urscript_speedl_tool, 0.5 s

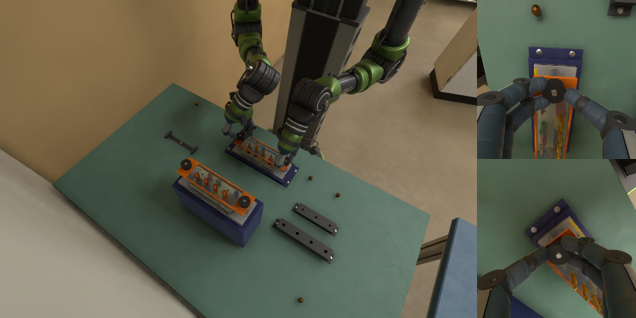R -9 680 522, 0 100 0, 94 0 35, 15, tips 0 -17 144, 12 14 146, -12 18 146. L 137 682 417, 0 100 0, -60 0 -80, 15, tips 0 16 144, 12 -19 145, -12 -13 146. Base. Camera 763, -1 85 53, 100 2 0

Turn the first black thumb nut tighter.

speedl(in_tool([0.004, -0.001, 0.004, 0.00, 0.00, -0.09]), a=5) # right
rq_move(253) # right
set_thumb([0.000, 0.000, 0.000]) # right
set_index([0.000, 0.000, 0.000]) # right
set_middle([0.000, 0.000, 0.000]) # right
speedl(in_tool([0.001, 0.002, -0.005, -0.01, 0.00, -0.01]), a=5) # left
rq_move(254) # left
set_thumb([0.000, 0.000, 0.000]) # left
set_index([0.000, 0.000, 0.000]) # left
set_middle([0.000, 0.000, 0.000]) # left
set_base([0.000, 0.000, 0.000])
